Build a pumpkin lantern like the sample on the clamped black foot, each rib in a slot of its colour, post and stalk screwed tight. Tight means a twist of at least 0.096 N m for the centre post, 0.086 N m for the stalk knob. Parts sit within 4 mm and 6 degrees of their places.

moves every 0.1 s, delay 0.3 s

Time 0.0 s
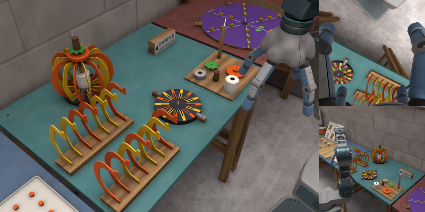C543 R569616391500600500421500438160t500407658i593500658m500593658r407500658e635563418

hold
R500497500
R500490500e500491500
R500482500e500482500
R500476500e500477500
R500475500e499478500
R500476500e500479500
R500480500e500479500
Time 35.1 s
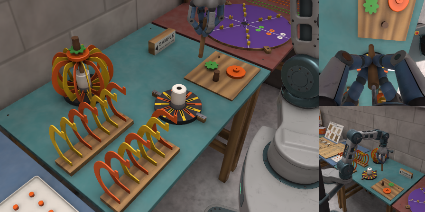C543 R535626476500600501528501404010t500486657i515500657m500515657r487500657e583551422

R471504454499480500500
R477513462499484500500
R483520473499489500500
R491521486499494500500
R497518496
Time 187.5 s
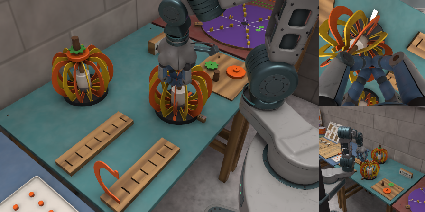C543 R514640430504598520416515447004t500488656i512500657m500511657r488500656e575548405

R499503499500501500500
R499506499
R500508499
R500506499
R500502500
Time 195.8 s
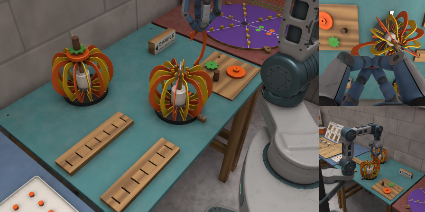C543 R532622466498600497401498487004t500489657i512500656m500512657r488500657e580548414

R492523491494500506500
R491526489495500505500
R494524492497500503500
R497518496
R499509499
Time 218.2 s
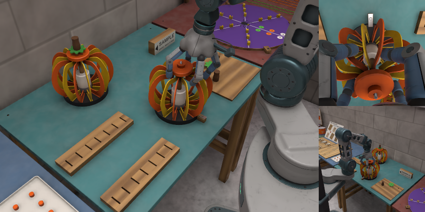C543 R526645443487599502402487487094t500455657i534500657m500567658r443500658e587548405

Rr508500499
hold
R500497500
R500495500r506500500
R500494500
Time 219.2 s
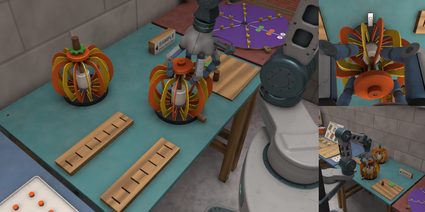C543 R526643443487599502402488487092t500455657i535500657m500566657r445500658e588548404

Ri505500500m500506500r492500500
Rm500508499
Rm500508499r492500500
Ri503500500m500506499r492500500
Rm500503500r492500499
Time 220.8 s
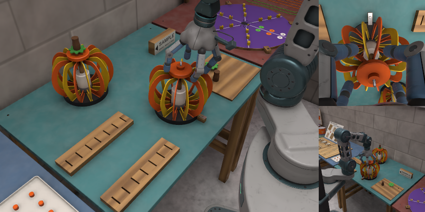C543 R526638443488599502402488487102t500455657i541500658m500576658r431500658e589548403

R499489500499500494500
R500494500
R499498500500500498500
R500500500
hold
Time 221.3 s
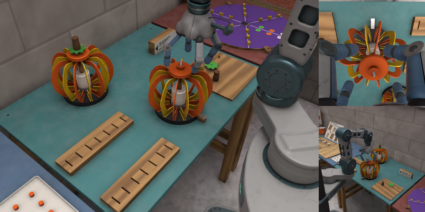C543 R526631443499600500401499487102t500455657i541500658m500576658r431500658e585548405

Rt500499500m500501500
Rt500488503i512500503m500505500r494500501
Rt500471504i534500504m500508501r488500502
Rt500457500i548500500m500510501r478500500
Rt500467497i538500497m500512500r485500500
Ri522500495r490500498
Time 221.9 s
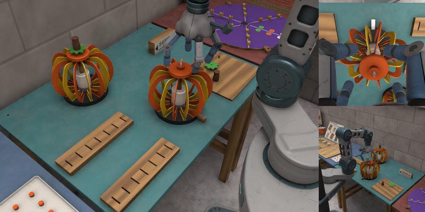C543 R526631443500600500401500487113t500447660i548500660m500579658r428500658e584548405

Rt500494498i509500497m500505499r495500499
Rr496500499
Rm500501500
R500499500t500506500i494500500m500494500r506500500
R500494500t500512500i488500500m500488500r512500500
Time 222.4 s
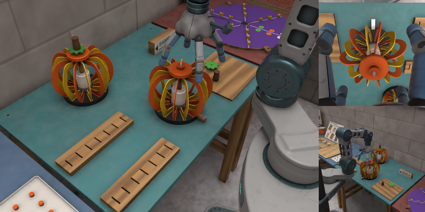C543 R526631443500600500401500487160t500407658i593500657m500593658r407500657e584548405

R500487501t500511500i488500500r512500500
R503483508500499500500t500510499i489500499m500490499r511500499
R508483517500497500500t500511500i489500500m500489500r511500500
R514492529500495500500t500511500i489500500m500489500r512500500
R518503539500493500500t500512500i488500500m500488500r512500500
R519512545500492500500t500511500i489500500m500489500r512500500
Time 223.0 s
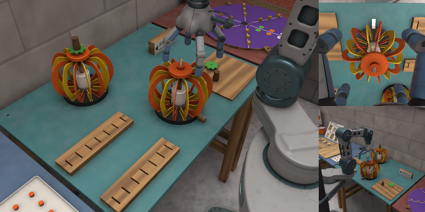C543 R527626445500600500401500486138t500422658i578500658m500579658r422500657e585548405

R520516545500492500500t500511500i489500500m500489500r512500500
R520519544501493500500t500512500i488500500m500488500r512500500
R520521544501493500500t500512500i488500500m500489500r512500500
R519522544501492500500t500511500i488500500m500488500r512500500
R519523543501492500500t500505500i495500500m500495500r505500500
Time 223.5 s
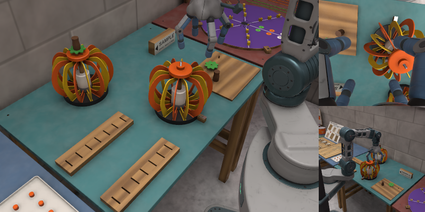C543 R536629467500600499404500473102t500441658i561500658m500562658r440500658e581548415

R519525542502493500500t500503500i495500500m500495500r505500500
R518528540502493500500t500502499i497500499m500497499
R516533537501494500500t500507498i491500498m500491498r509500498
R515537534501494500500t500501500i498500500m500497500r501500500
R513541529501495500500
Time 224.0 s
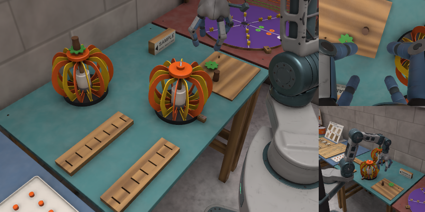C543 R547642490500600499408500460078t500453658i549500658m500550658r452500658e578554432

R510545523501496500500t500497501
R506546515
R503543509502499500500i501500500e499519519
R501532504e500514513
R500521500e499508507
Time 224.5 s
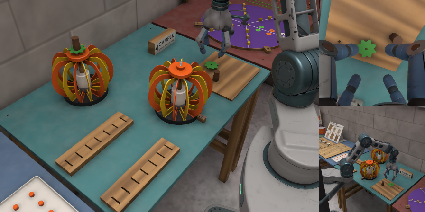C543 R554663505500600499413500451073t500454658i546500657m500546657r454500658e576564448

R498510499e498503502
Re499501500
hold
hold
R500505500500499501500
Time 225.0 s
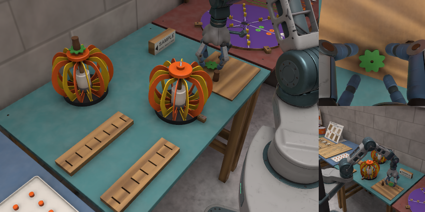C543 R554676507500600500413500451073t500454658i546500657m500546658r454500658e576568452

R500509500
R501511500
R500509500
R499506500
hold
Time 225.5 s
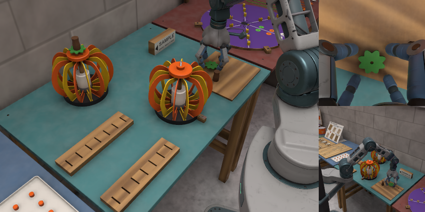C543 R554678507500600500413500450073t500454658i546500657m500546658r454500658e576570453

hold
hold
Rt500505500i495500500m500495500r505500500
hold
Rt500505500i495500500m500495500r505500500
Rt500505500i495500500m500495500r505500500
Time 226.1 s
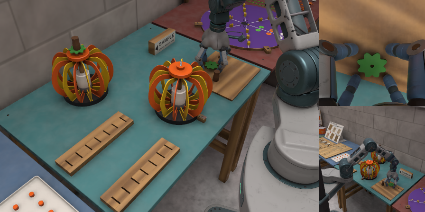C543 R554680507499600500413500450071t500455658i545500657m500545658r455500658e575570454

Rt500505500i495500500m500495500r505500500
Rt500505500i495500500m500495500r505500500
Rt500505500i495500500m500495500r505500500
Rt500505500i495500500m500495500r505500500
Rt500505500i495500500m500495500r505500500
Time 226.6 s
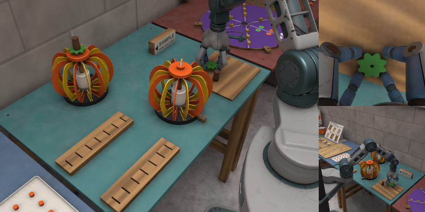C543 R554680507499600500413500450055t500464658i537500657m500537657r463500658e575570454

Rt500501500i499500500m500499500r501500500
Rt500505498i493500497m500492497r507500497
Rt500510496i486500494m500485494r515500494
Rt500513494i481500492m500480492r519500492
Rt500512495i482500493
R500496500
R500490500
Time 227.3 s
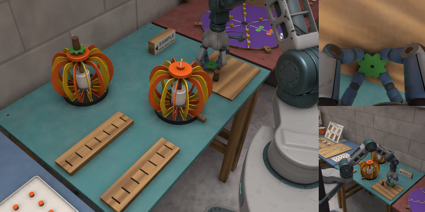C543 R554680507499600500413500450046t500468657i533500657m500534657r468500657e575570454

R500479498
R498466496
R495456492
R491453486
R487455479
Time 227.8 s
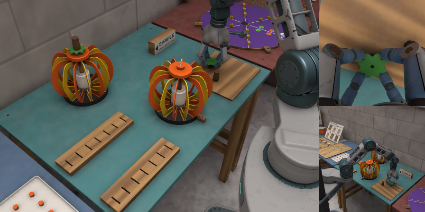C543 R554671506499600500413500450046t500468657i533500657m500534657r468500657e577566450

R483458473
R480463469
R478467465
R477471462
R475474460
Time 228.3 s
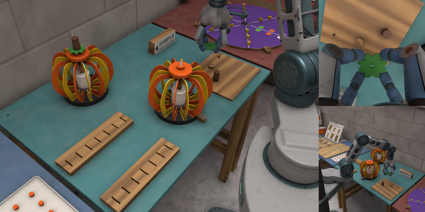C543 R546648494499600501413500450046t500468657i533500657m500534657r468500657e578555435

R475477460
R474478459
R474479458
R474481458
R473484458
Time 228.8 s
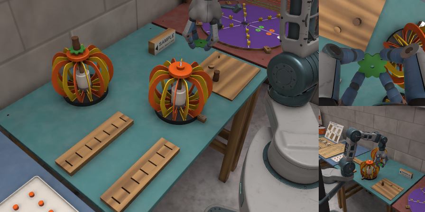C543 R534635474499600501413500450046t500468657i533500657m500534657r468500657e578549419

R473488458
R477496463e498500493
R484507473
R491515485499500500500
R496517494
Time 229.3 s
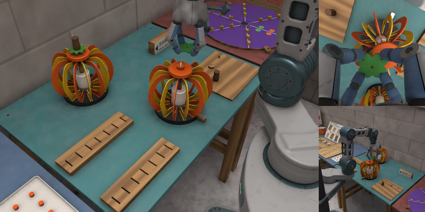C543 R519628450500600501413500450046t500468657i533500657m500534657r468500657e578548410

R498512499
R500506500
hold
R500500500
hold
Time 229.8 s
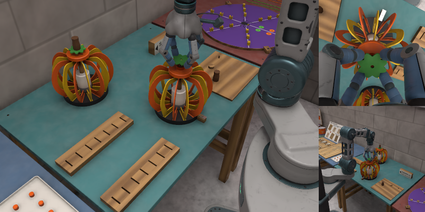C543 R518634448500600500413500451046t500468657i533500657m500534657r468500657e576548411

hold
R501501501499500501500
R501503501499500502500
R501506500
R500506500
hold
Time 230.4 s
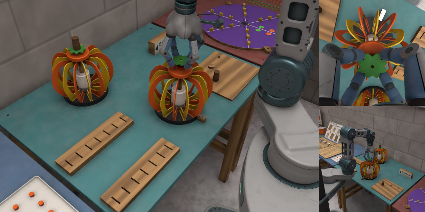C543 R518635448498600499413498451046t500468657i533500657m500534657r468500657e577548411

hold
hold
R500502500
R500505500
R500506500
R500505500
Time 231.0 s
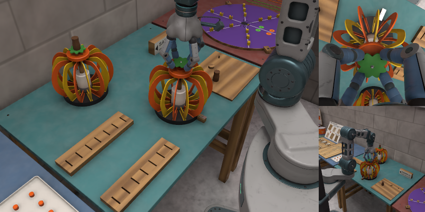C543 R518636448498600499413498451046t500468657i533500657m500534657r468500657e577548411

R500503500
hold
Rt500511497i482501494m500480492r518501494
Ri482501494r518501494
Rt500508497i487501495m500485494r513501495
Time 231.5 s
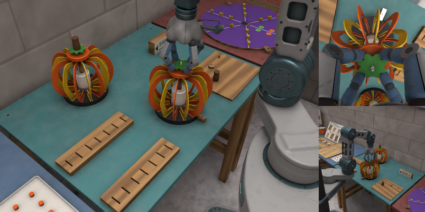C543 R518638448498600499413498450046t500468657i533500657m500534657r468500657e576548412

Rt500503498i495500498m500495498r505500498
Rt500499499i501500499m500501500r499500499
Rt500497500i503500500m500503500r497500500
Rt500495500i505500500m500505500r495500500
Rt500491500i509500500m500508500r491500500
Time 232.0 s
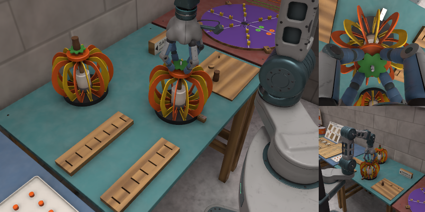C543 R518638448498600499413498451049t500467657i534500657m500535657r466500657e576548412

Ri506500500m500506500r493500500
hold
R500499500
R500494500
R501487501t500500501
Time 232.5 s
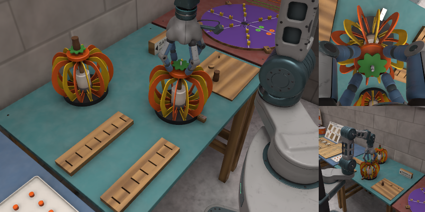C543 R518638448498600499413498451065t500458657i542500657m500542657r458500657e576548412

R507481506500497500500
R514479514500493499500
R524487524500487499500
R532497532500483500500
R536506536500481500500
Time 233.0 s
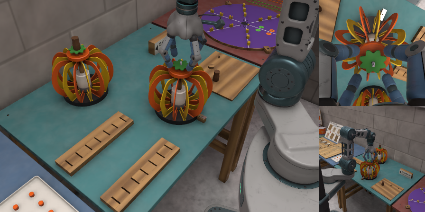C543 R520632450498600499415498448067t500457658i542500657m500543657r457500657e579548411

R537512536501481499500
R536517535501481499500
R535521534501482499500
R533526532501483500500
R530532530501484500500
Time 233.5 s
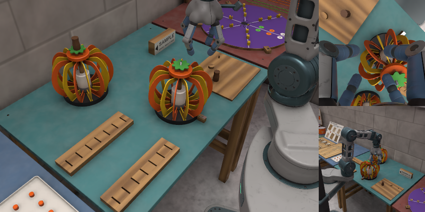C543 R539635469499600499438499421067t500457658i542500657m500543657r457500657e584549417

R525538525501487500500
R520543520502490500500
R513546513502493500500
R507545507501496500500
R502534503
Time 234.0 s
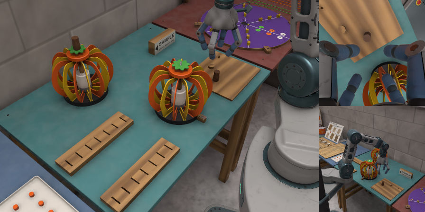C543 R553650483500600499460499408067t500457658i542500657m500543657r457500657e584553429

R500521500
R500510499
hold
hold
hold
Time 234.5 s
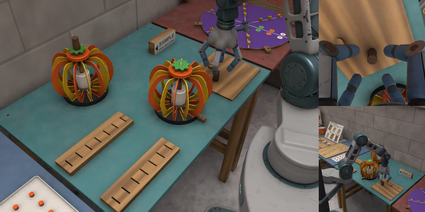C543 R556668486500600500465499406067t500457658i542500657m500543657r457500657e582557437

R499506500500499500500t500511500i489500500m500489500r511500500
R499513500t500504499i496500499m500495499r504500499
R499517500t500504499i498500500m500497500r503500500
R500516500t500505500i496500500m500495500r504500500
R500509500t500504501i497500501m500496501r503500501
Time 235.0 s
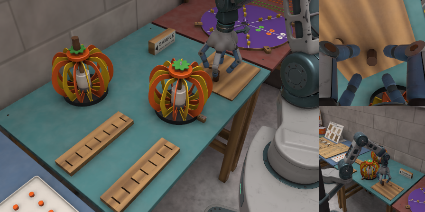C543 R556670486500600500466500406056t500463658i537500657m500538657r462500657e581558438

Rt500504500i496500500m500496500r504500500
Rm500497499
R500500500t500507498i491500497m500490497r510500497
Rt500502499i498500499m500497499r502500499
Rt500503501i498500501m500498501r502500501
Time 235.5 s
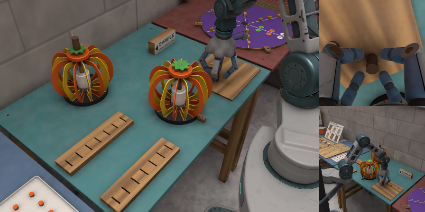C543 R556675486500600500466500406045t500468657i533500657m500532657r467500657e580559440

Rt500502501i499500502m500499502r501500502
Rt500503501m500498501
Rt500505500i496500500m500496500r504500500
Rt500505500i495500500m500495500r505500500
Rt500505500i495500500m500495500r505500500
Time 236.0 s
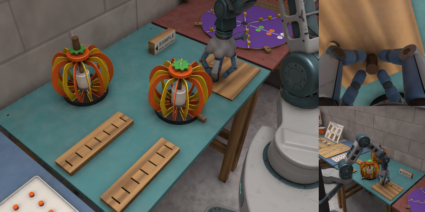C543 R556675486500600500466500406035t500473657i529500657m500527657r472500658e580559440

Rt500505500i495500500m500495500r505500500
Rt500505500i495500500m500495500r505500500
Rt500505500i495500500m500495500r505500500
Rt500501500i495500500m500498500r505500500
Ri495500500m500500499r505500500
